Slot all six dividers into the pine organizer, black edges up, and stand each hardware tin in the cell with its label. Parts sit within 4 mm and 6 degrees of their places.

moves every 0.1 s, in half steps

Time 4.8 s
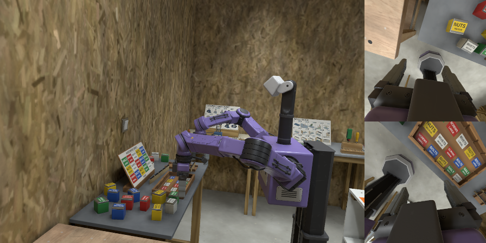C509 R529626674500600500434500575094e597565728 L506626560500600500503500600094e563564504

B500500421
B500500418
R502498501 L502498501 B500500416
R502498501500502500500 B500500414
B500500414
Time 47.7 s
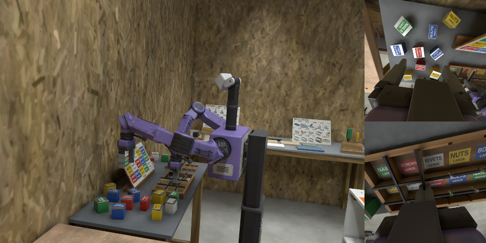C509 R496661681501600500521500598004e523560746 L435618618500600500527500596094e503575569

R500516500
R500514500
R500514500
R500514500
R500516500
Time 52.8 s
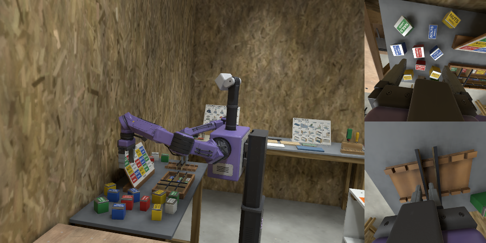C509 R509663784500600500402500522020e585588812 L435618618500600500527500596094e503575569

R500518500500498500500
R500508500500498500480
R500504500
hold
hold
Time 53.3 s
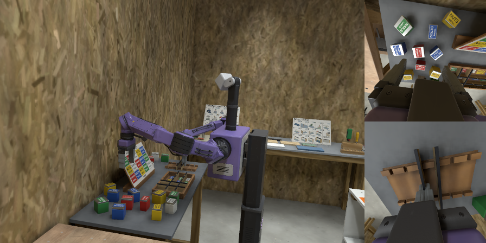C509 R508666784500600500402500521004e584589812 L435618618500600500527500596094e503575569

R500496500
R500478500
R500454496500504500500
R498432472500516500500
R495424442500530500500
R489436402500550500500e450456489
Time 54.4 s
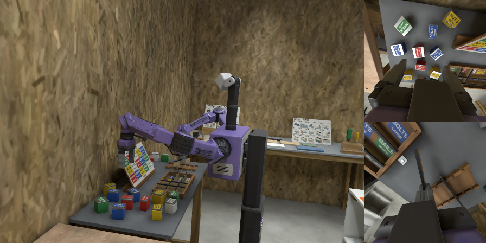C509 R505651753501600502429500570004e565572805 L435618618500600500527500596094e502575569

R485498331500586500500e374432402
R485498331498588499500e381434388
R484498329498588499500e390440374
R486498329498588499500e402446362
R485502336498584499500e416456360
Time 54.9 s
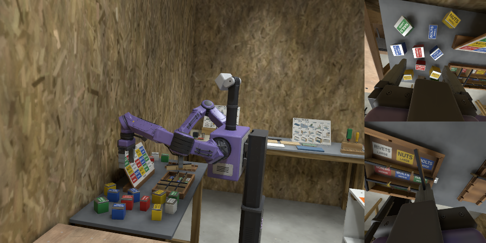C509 R502651720503600502479499598004e541559783 L435618618500600500527500596094e502575569

R488506350497576501500e433468366
R490510382497560501500
R492514414497542501500
R495512451497526501500
R497508474
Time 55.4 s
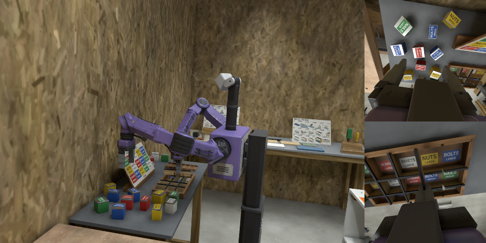C509 R500652699504600501517499599004e531555762 L435618618500600500527500596094e502575569

hold
hold
hold
hold
R500504500
R500508500
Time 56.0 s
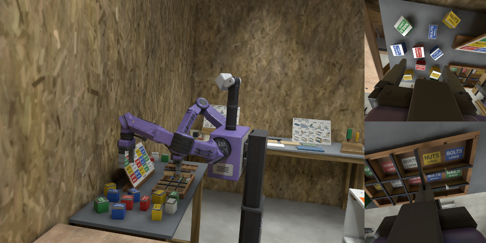C509 R500653697504600499521500598004e530555761 L435618618500600500527500596094e503575569

R500512500
R500514500
R502516501
R502516501
R502516501
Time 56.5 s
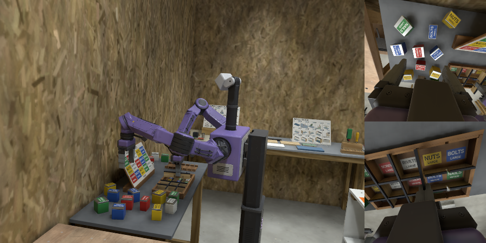C509 R500656697504600500521500598004e529556760 L435618618500600500527500596094e503575569

R500514500
R500514500
R496510500
R495508502
R495508502499500502500
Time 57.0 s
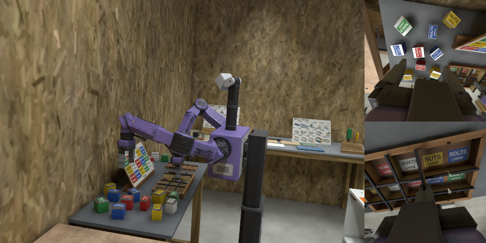C509 R499658697504600500521500598004e528557759 L435618618500600500527500596094e503575569

R497510501500500504500e496506503
R500512500
R502514501502500505500
R502514501500500504500
R502516501
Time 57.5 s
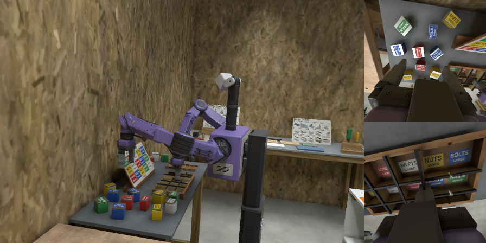C509 R499661697501600500521500598004e528557759 L435618618500600500527500596094e503575569

R502516501
R500516500
R500516500
R500516500
R500514500
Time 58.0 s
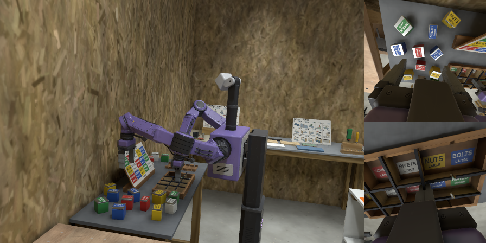C509 R499664697500600500521500598004e527558758 L435618618500600500527500596094e503575569

R500510500
hold
hold
hold
R500500500
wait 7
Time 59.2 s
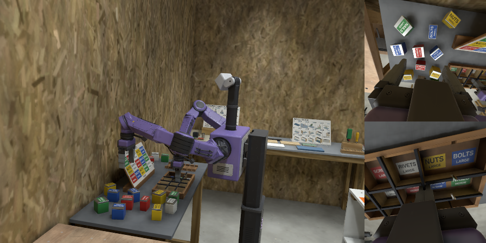C509 R499665697500600500521500598004e527559758 L435618618500600500527500596094e503575569

R500500500500500500516
hold
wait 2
R500498500
R502480501
R501456503502502501500
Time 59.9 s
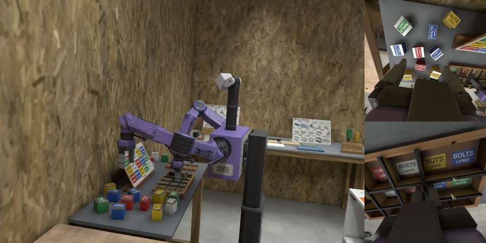C509 R499664697500600500521500598020e527558758 L435618618500600500527500596094e503575569

R501428516502508501500
R501412536500520500500e551454542
R500420578500540500500e566454567
R501438618500562500500e580458583
R501464651500578500500e588466589
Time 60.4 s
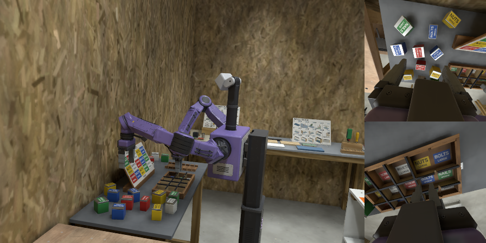C509 R499650706500600500537500593020e537550767 L435618618500600500527500596094e503575569

R502482667500588500500e593474589
R503494674501592498500e592484582
R502498676501594498500e591490574
R502500676501594498500e587496564
R502500676501594498500e584498556
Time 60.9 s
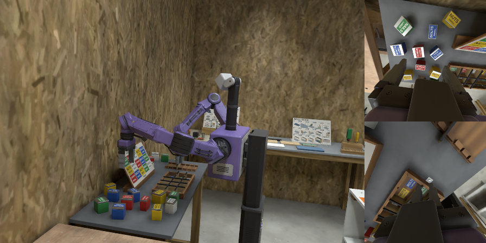C509 R499648739500600499583501555020e555547783 L435618618500600500527500596094e503575569

R503502679501594498500e577502548
R504504677503594499500e567504541
R503514670503590499500e552510534
R503526657503582499500
R502540621503562499500
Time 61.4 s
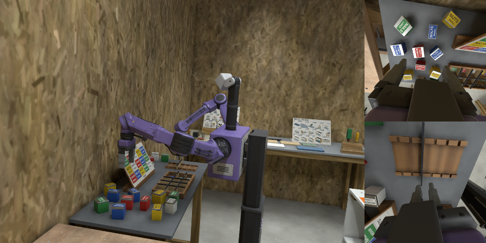C509 R500649772500600499600500497020e567548791 L435618618500600500527500596094e503575569

R501546580502542501500
R502538543
R501524521
hold
hold
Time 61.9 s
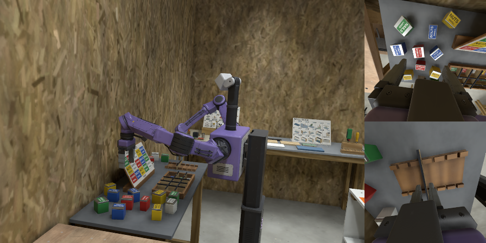C509 R500655782500600500598500479020e567550793 L435618618500600500527500596094e503575569

hold
hold
R498516499501500498505
R498532499e480514506
R498548499
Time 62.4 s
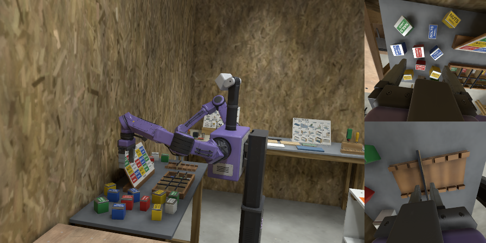C509 R500658782500600500598500479025e565551793 L435618618500600500527500596094e503575569

R497554501
R499544502
R499530502
R500516500
R500508500499500502475
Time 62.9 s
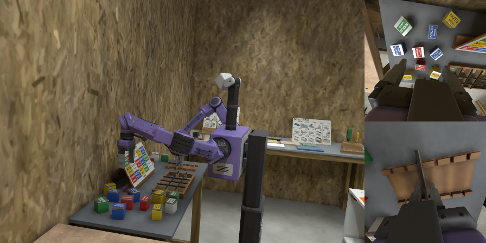C509 R500665783501600500598500479025e561554793 L435618618500600500527500596094e503575569

hold
hold
hold
R500498500
R501478498
R501454494500498500500e525484499
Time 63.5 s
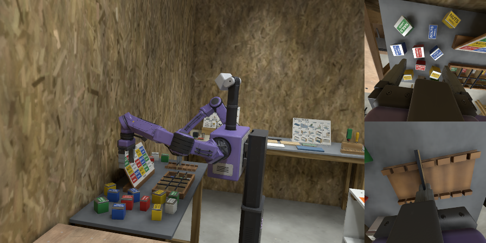C509 R500664782500600500598500479004e561554794 L435618618500600500527500596094e503575569

R501432474500484500500e534476494
R504424444500466500500e531474491
R505436407498440499500e515478487
R507454375498420499500e494486484
R507474355496406498500e471494482
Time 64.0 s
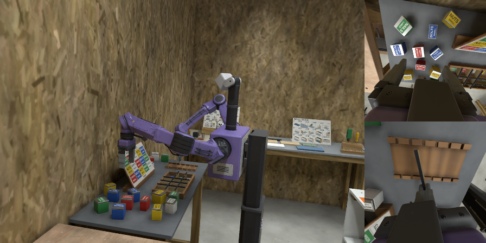C509 R500652768500600500599500511004e566550792 L436618618500600500527500596094e502575569

R507488346496400498500e454500476
R509494342496398498500e442502472
R510496341496398498500e432506465
R510496341496398498500e424508459
R510498341496398498500e420512450
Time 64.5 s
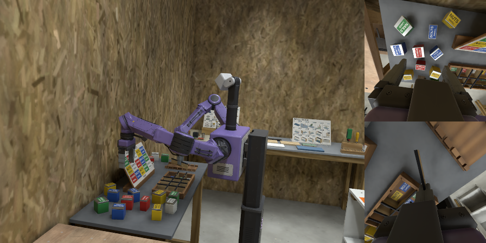C509 R501651741502600499575499567004e554549785 L435618618500600500527500596094e502575569

R509502347496404498500e418516445
R509506360496410498500e421520442
R509512389496430498500e435522451
R505514420496448498500
R503514453496470498500
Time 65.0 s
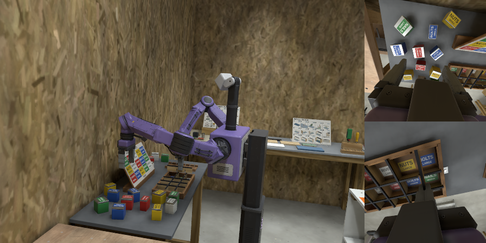C509 R503652715504600500525499597004e540552775 L435618618500600500527500596094e502575569

R500510476498484499500
hold
hold
R501500498
hold
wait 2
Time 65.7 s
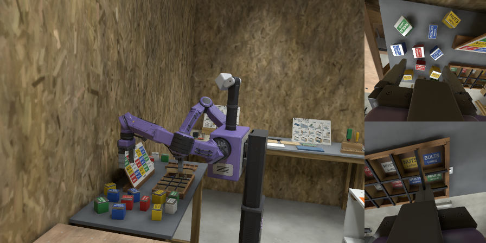C509 R503653712504600499521500598004e538553773 L435618618500600500527500596094e503575569

hold
R500504500
R500508500
R500514500
R499516502
R499516502
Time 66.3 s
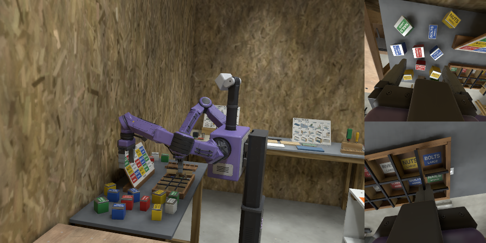C509 R503655712504600499521500598004e537554773 L435618618500600500527500596094e503575569

R500516500
R500514500
R500514500
R497512501
R496510500
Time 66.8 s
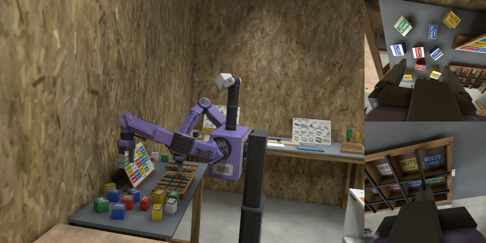C509 R503658713504600499521500598004e536555772 L435618618500600500527500596094e503575569

R495508502499500502500
R497508501501500503500
R499510502500500504500
R502514501502500505500
R503514499502500505500e496504500
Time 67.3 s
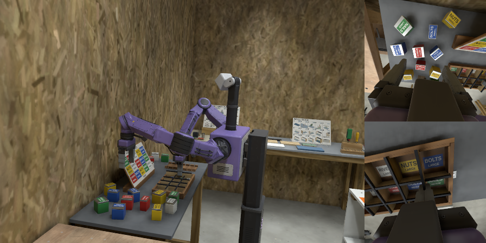C509 R502660713502600500521500598004e535555772 L435618618500600500527500596094e503575569

R503516499500500504500e495506497
R500516500e494506499
R500516500e493506497
R500516500e493506497
R500516500e493508497
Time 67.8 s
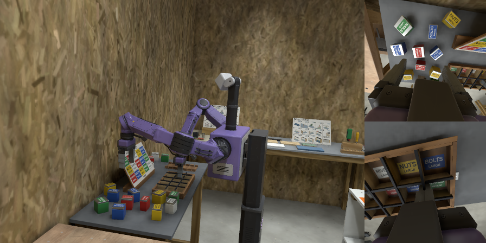C509 R502663713500600500521500598004e534556771 L435618618500600500527500596094e503575569

R500514500e493508497
R500512500e494506495
R502508501e495504496
Re496504498
hold
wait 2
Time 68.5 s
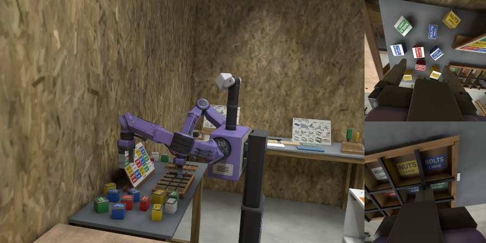C509 R502665712500600499521501598004e533557771 L435618618500600500527500596094e503575569

R500500500
hold
hold
hold
R500500500500500500516
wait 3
R500496500
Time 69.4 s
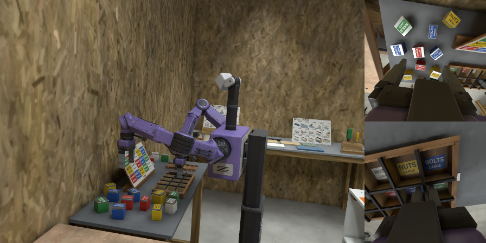C509 R502665712500600500521500598020e533557770 L435618618500600500527500596094e503575569

R502478501
R502456501
R502428501
R502412501e542466518
R500414500e539470516
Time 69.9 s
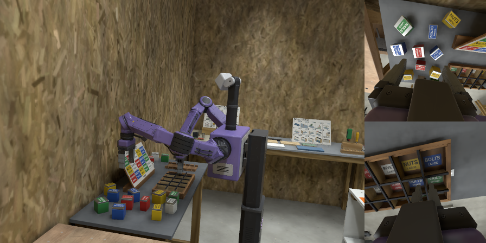C509 R502654713500600499521501598020e538553772 L435618618500600500527500596094e503575569

R502430501e531478515
R500456500e519486507
Re508494502
hold
hold
